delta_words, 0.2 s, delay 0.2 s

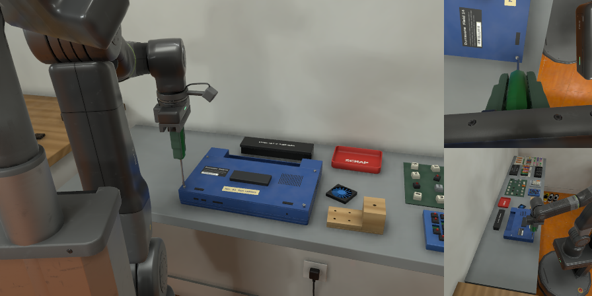R -126 467 871, 0 100 0, -14 0 -99, 24. Base. Camera 1438, -3 47 88, 100 5 0

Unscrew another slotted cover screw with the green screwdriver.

R right 1 down 3 away 4 cw 11 close 24 B500500500
